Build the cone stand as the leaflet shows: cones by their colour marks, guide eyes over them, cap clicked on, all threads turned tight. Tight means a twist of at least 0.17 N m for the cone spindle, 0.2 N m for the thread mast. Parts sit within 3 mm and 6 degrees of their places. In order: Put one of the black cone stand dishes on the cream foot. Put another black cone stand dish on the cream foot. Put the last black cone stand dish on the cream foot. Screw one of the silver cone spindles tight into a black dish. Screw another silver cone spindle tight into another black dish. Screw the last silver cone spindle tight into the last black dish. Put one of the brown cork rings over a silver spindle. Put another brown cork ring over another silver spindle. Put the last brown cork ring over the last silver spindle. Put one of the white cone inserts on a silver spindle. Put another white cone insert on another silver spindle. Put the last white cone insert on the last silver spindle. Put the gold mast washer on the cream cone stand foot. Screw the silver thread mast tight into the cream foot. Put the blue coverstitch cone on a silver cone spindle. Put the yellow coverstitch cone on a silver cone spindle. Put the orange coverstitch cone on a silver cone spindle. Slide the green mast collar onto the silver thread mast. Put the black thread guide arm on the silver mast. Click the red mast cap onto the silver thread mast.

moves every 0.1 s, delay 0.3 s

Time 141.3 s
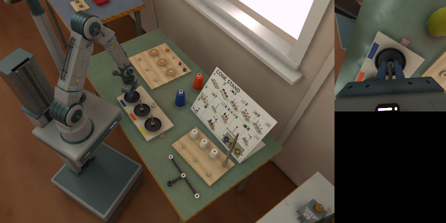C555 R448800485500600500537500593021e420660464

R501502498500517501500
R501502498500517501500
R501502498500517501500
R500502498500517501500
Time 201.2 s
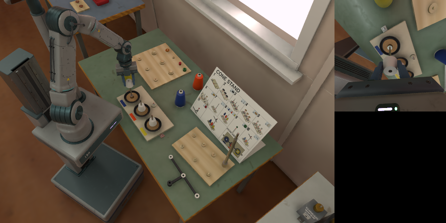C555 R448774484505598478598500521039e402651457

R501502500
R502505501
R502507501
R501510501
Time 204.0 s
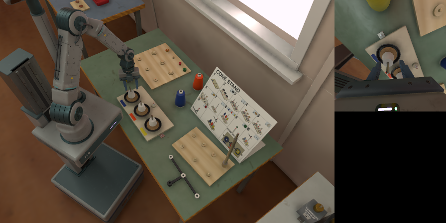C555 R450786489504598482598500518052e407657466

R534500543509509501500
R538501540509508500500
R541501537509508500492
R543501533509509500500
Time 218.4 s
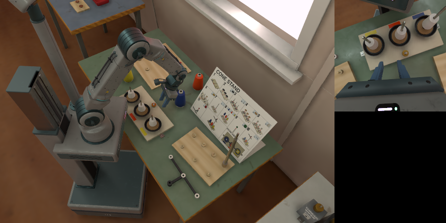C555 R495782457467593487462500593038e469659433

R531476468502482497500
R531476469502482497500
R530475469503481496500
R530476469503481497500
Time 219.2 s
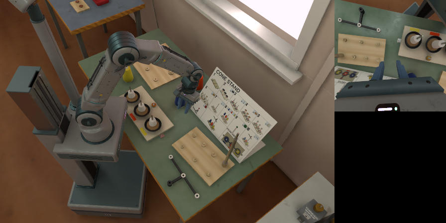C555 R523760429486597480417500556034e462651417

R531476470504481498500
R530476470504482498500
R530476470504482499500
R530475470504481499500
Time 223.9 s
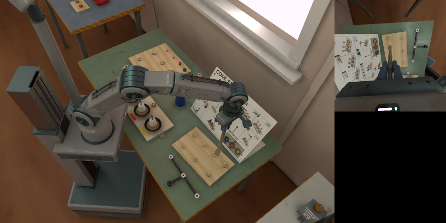C555 R560736391501600500421501439015e473661391

R461498540500491501500
R461498539500491501500
R460498540500491501500
R460498541500491500500
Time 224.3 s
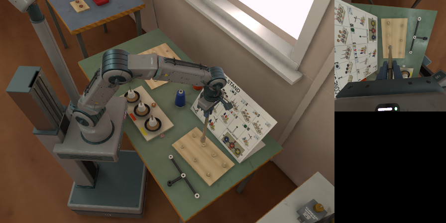C555 R543735409501600500430500429015e459650398

R461498540500491500500
R460498540500491500500
R460498539500491501500
R460498540500491501500
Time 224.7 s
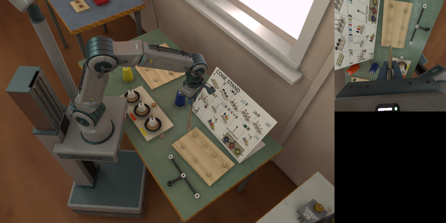C555 R526734426500600500440500420015e446644405

R461498540500491500500
R461498540500491500500
R460499539500491500500
R461501539500491501500
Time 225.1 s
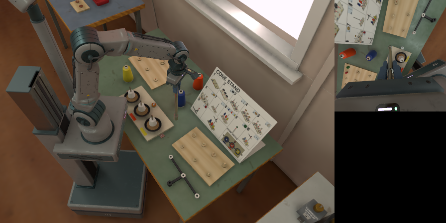C555 R510734442500600500451500413015e435640411

R462502538500491500500
R467504534500492500500
R472507528500494500500
R481509518501496501500
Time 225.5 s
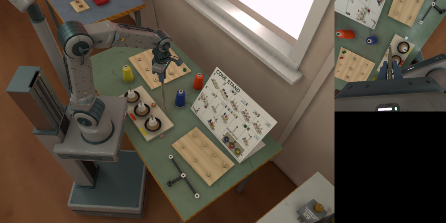C555 R493734459500600500463500407015e425639416

R490509510501497501500
R496506504500498500500
hold
hold
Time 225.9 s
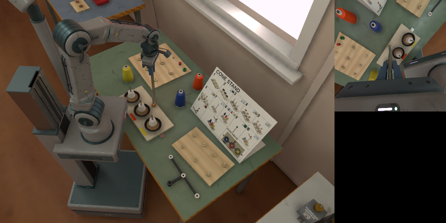C555 R481737471500600500472500404015e423639418

hold
hold
R501501500
R502503500
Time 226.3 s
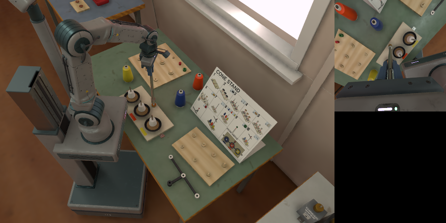C555 R480739472500600500474500404015e424639418

R502504499500500501500
R502504499
R501504500
R500504500
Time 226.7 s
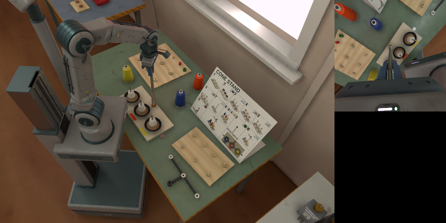C555 R481740473500600500473500404015e425639418

R500504500
R500504499
R500504500
R500499500
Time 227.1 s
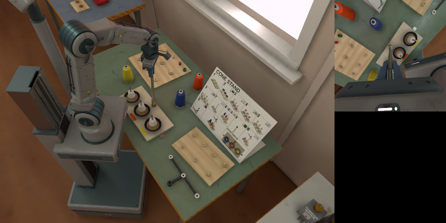C555 R481742472499600500474500404015e427639418

hold
hold
hold
hold
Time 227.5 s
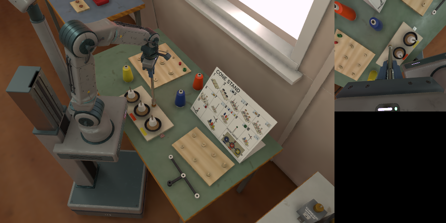C555 R481742473499600500474500404015e428639418

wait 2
R500498499
hold
R499501499
R500504499
R500505500
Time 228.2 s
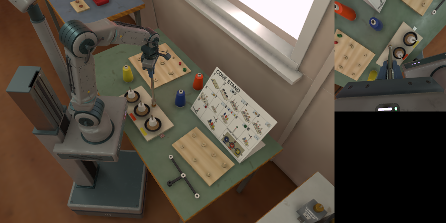C555 R481742472499600500473500404015e428639418

R500499500
hold
hold
hold
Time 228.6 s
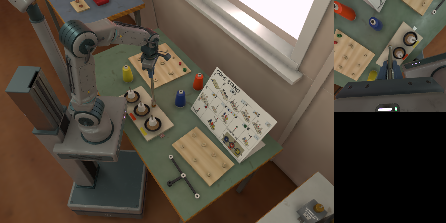C555 R481742472499600500473500404015e428639418

hold
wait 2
R500498499501499500500
hold
R500501499
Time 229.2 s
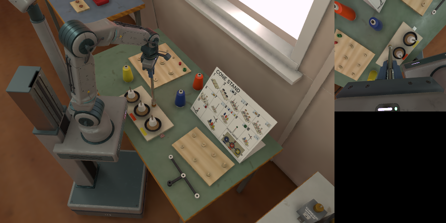C555 R481742472499600500473500404015e427639418

R500504500
R500505500
R500505499
R500505499
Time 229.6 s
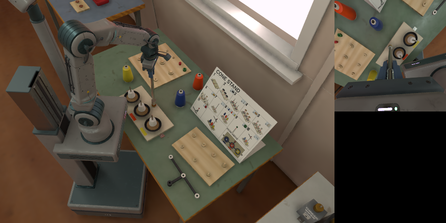C555 R481742472499600501474501403015e427639418

R500504500
R500499499
hold
hold
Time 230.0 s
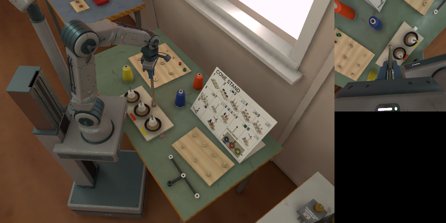C555 R481744472499600500475500403015e429640418

hold
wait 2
R500499498500515500500
R500499498500530500500
R500499498500544501500
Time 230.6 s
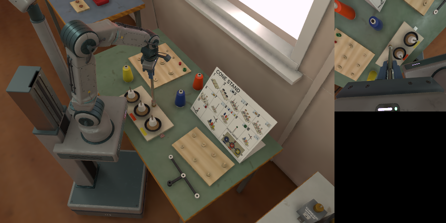C555 R481744472499600500475500403015e429640418

R500499497500552501500
R500499497499556501500
R500499497499557501500
R499499497499558501500
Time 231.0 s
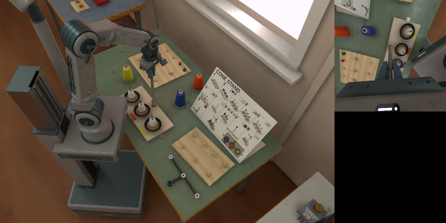C555 R481744472499600501426500433015e428639418

R499499497499558501500
R499499497499557502500
R499499497499557502500
R499499498499557502500
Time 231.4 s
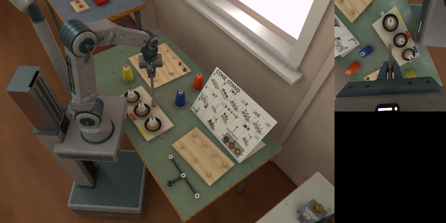C555 R481744472500600501400500499015e428639418

R499499498499557502500
R499499498500557502500
R499499498500558502500
R499499498500558502500
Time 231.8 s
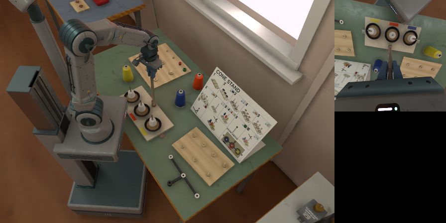C555 R481744472500600500431500572015e427639419

R499499498500557502500
R499499499500557501500
R499499499500557501500
R499499499500558501500
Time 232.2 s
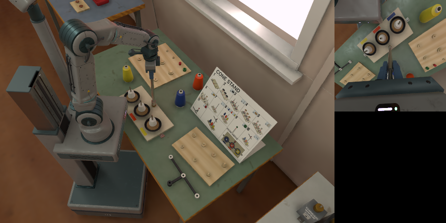C555 R481744472500600500507500600015e427639419

R499499499500558501500
R500499499500557501500
R500499499500555501500
R500499499500549501500
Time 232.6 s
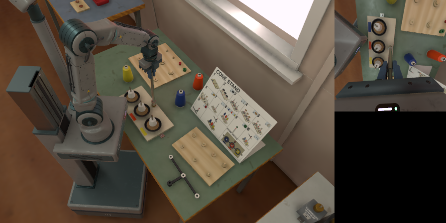C555 R481744472500600500578500563015e427639419

R500499499500539501500
R500499499500522501500
R500500499500508501513
hold
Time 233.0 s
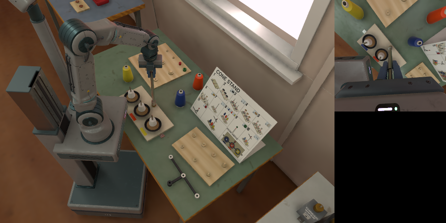C555 R481744472500600501600500494015e427639419

hold
hold
hold
hold
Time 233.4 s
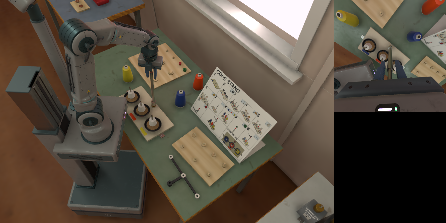C555 R481744472500600500598500481028e427639419

R500500500500490500500
R500500500500477499500
R500500500500462499500
R499499499500450500500
R499500500500445500500
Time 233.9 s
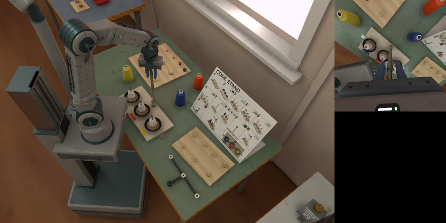C555 R481744472499600500599501486028e427639419

R500500500500444500500
R500500500500443500500
R500500500501443500500
R500500500501444499500
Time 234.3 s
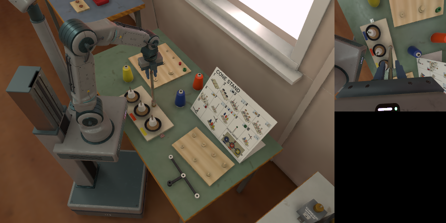C555 R481744472500600500587500550028e427639419

R500500500500444499500
R500500500500443500500
R500500500500443500500
R500499500500444500500
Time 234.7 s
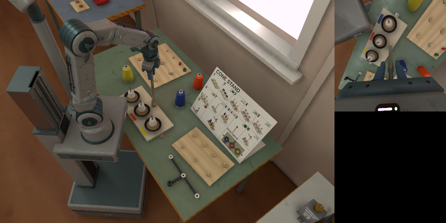C555 R481744472500600501522499597028e427639419

R499499499500444499500
R500500500500443499500
R500500500500443500500
R500500500500444500500
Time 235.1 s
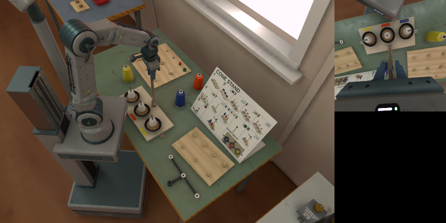C555 R481744472500600500443500582028e427639419

R500500499500444500500
R500500500500443499500
R500500500500443499500
R500500500500444500500
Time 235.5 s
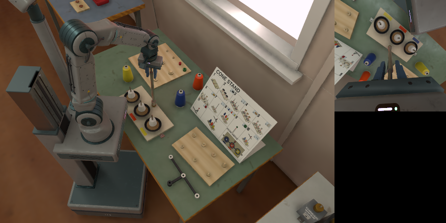C555 R481744472500600500401500514028e428639419

R500500500500444500500e503500496
R500500500501443500500
R500500499501446500500
R499500500500456500500
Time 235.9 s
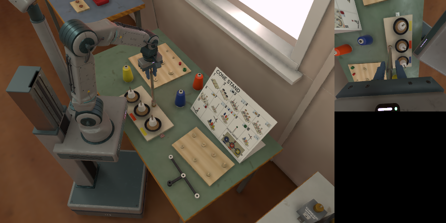C555 R481744472500600500422500437028e428639419

R500500500500469499500
R500500500500483500500
hold
hold
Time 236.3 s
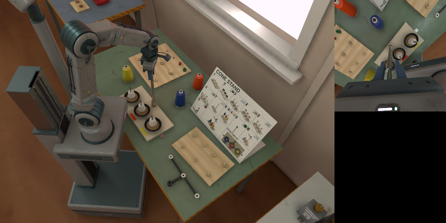C555 R481744472500600500487500401028e429640418

hold
R500500500500500500472
hold
hold
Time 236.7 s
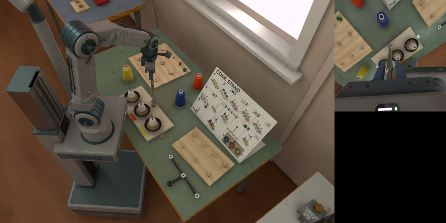C555 R481744472500600500502500400028e429640418

hold
R500500499500506500500
R500500499500516500500
R500500499500530500500
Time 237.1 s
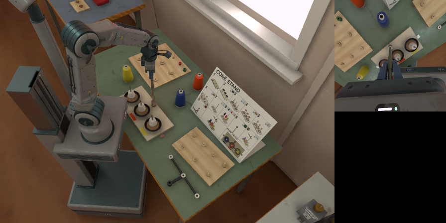C555 R481744472500600500502500400015e429640418

R500500499500545500500
R500500499500554500500
R500500499500557500500
R500500499500557500500
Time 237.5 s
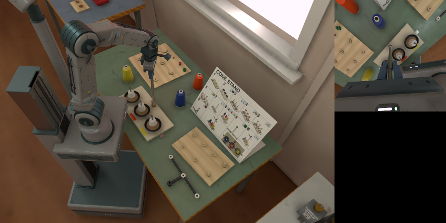C555 R481744472500600500479500402015e429640418

R500500499500557501500
R500500498500557501500
R499500498500557501500
R499500498500557501500
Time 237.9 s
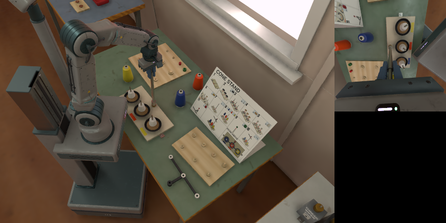C555 R481744473500600501416500446015e428640418

R499500498500557501500
R499500498500558501500
R498500498500558501500
R498500498500557501500
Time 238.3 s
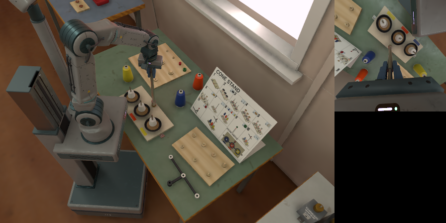C555 R481744473500600501403500525015e428640419

R498500498500557501500
R498500499500557502500
R498500499500557502500
R498500499500557501500
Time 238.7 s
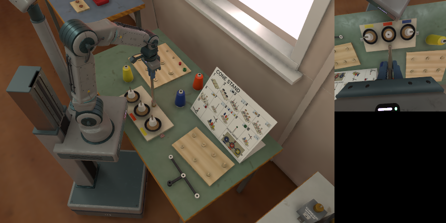C555 R481745472501600500462500593015e427640419

R498500499500558501500
R498500499500557501500
R498500500500557501500
R499500500500557501500
